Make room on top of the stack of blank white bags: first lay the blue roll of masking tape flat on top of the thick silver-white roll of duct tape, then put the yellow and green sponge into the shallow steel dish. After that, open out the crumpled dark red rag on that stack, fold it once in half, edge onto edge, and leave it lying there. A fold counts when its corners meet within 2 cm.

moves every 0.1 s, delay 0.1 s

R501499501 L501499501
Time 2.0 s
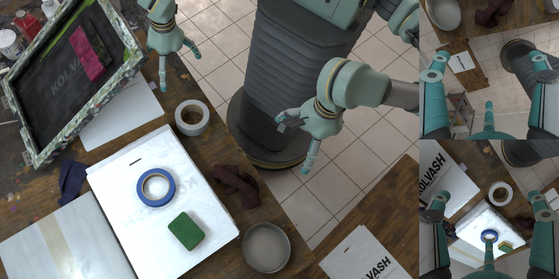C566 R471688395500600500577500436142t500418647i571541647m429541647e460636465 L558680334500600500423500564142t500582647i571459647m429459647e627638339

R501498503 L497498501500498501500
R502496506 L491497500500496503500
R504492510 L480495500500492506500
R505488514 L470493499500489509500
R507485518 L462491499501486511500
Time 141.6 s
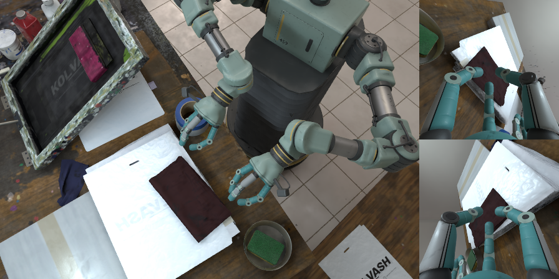C566 R483717348440553440538585537032t500476646i520512646m480512646e486667443 L517717308432553449457415469031t500524647i520488647m480488647e626704337

R501496502t500474500i524514500m476514500 Lt500526500i524487500m476486500
R501496503t500473500i525514500m475514500 L501496502t500527499i525486499m476486499
R501495503t500475500i525514500m475514500 L501496502t500525499i525486499m475486499
R501495503t500473500i524514500m476514500 L501495503t500527499i525486499m475486499
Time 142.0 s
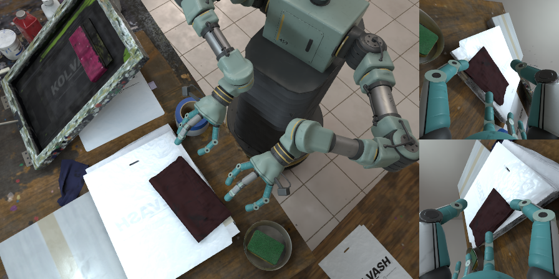C566 R483716348440553440538585537095t500444647i548527647m452528647e486666443 L518716309432553449457415469093t500556647i547473647m453473647e626704337

Rt500478500i518511500m482511500 L501495503t500521500i519489500m481489500
R501496503t500489500i512507499m488507499 L501495503t500512501i513493499m488493499
R501496503t500494499 L501495502t500505501
R501495503 L501495502t500504500i502499500
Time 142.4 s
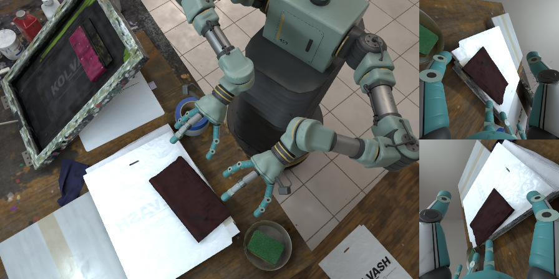C566 R483715348440553440538585537142t500420647i570541647m430541647e487666444 L518715309432553449457415469142t500580647i570460647m430460647e626703337

Rt500498500 L501495503t500503499
R501495502 L501495503t500501499
R501496502 L501495503t500499500
R501495502t500501500 L501495503
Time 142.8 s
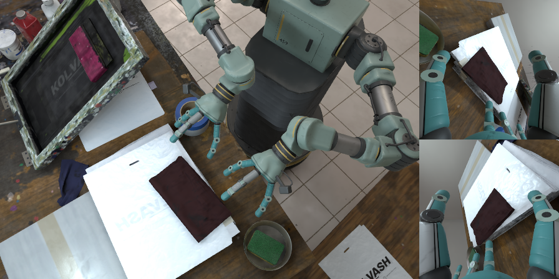C566 R484714349440553440538585537142t500417647i571541647m429541646e487665444 L518714309432553449457415469142t500583646i572459647m430460646e626702337

R501496503 L501495503
R501495503 L501495503
R501495503 L501495502
R501495503 L501496502
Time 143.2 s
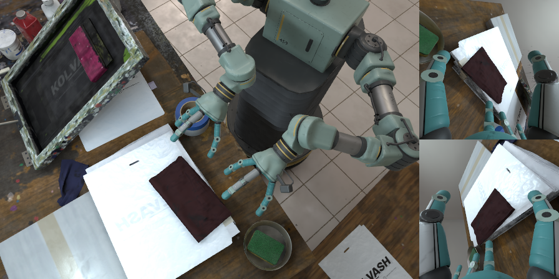C566 R484713349440553440538585537142t500418647i571541647m429541646e487664445 L519713310432553449457415469142t500582647i571459647m430460646e626702337

R501496502 L501496502
R501496502 L501496503
R501496502 L501495503
hold
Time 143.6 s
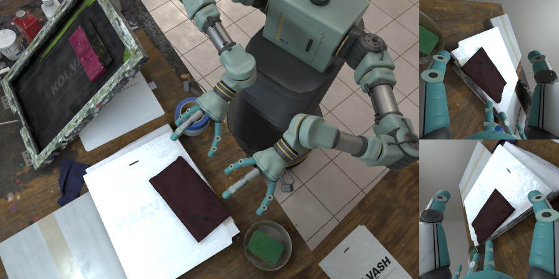C566 R484712349440553440538585537142t500418647i571541647m429541646e487664445 L519712310432553449457415469142t500582647i571459647m430460646e626701337

hold
hold
hold
hold
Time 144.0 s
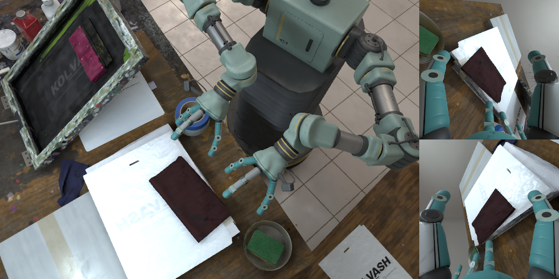C566 R484712349440553440538585537142t500418647i571541647m429541646e487664445 L519712310432553449457415469142t500582647i571459647m430460646e627701337

hold
hold
hold
hold
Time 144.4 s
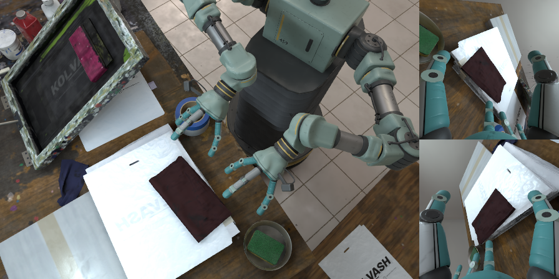C566 R484712349440553440538585537142t500418647i571541647m429541646e487664445 L519712310432553449457415469142t500582647i571459647m430460646e627701337

hold
hold
hold
hold
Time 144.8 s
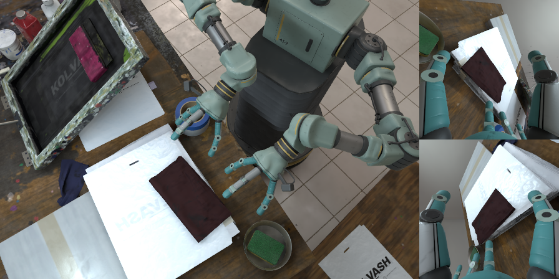C566 R484712349440553440538585537142t500418647i571541647m429541646e487664445 L519712310432553449457415469142t500582647i571459647m430460646e627701337

done
